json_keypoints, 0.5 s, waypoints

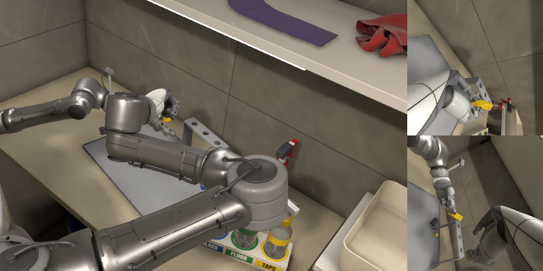R 589 72 298, 57 -16 -81, 62 73 29, 22, tips 14 22 134, 17 74 135, 7 47 80, -11 44 71. L 654 196 210, 27 -96 5, -77 -19 60, 3, tips 16 -37 134, 17 -64 135, 7 -48 68, -11 -46 60. Base. Camera 29 -606 976, 55 55 -63, 76 -65 10
{"right": {"points": [521.1, 90.9, 394.5, 576.3, 56.2, 291.5, 602.5, 87.0, 304.0], "thumb": [13.9, 22.2, 133.8], "index": [17.0, 74.5, 134.8], "middle": [6.8, 46.9, 79.6], "ring": [-10.7, 43.5, 71.0]}, "left": {"points": [621.4, 311.7, 204.5, 645.1, 194.2, 217.1, 662.9, 198.5, 203.2], "thumb": [16.4, -37.1, 133.8], "index": [17.1, -64.1, 135.3], "middle": [7.1, -48.5, 68.3], "ring": [-10.7, -45.5, 60.1]}, "base": [0.0, 0.0, 0.000]}

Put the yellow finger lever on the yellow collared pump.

{"right": {"points": [522.9, 129.0, 364.3, 593.7, 111.3, 266.6, 610.2, 148.1, 281.3], "thumb": [14.1, 24.0, 133.9], "index": [15.7, 77.8, 135.4], "middle": [6.8, 47.8, 80.4], "ring": [-11.1, 43.5, 71.2]}, "left": {"points": [621.7, 244.6, 194.0, 624.9, 138.3, 250.5, 640.4, 134.3, 238.6], "thumb": [17.3, -47.6, 130.9], "index": [18.2, -53.2, 132.1], "middle": [7.1, -48.4, 68.2], "ring": [-10.7, -45.1, 60.8]}, "base": [-0.1, 0.0, 0.000]}
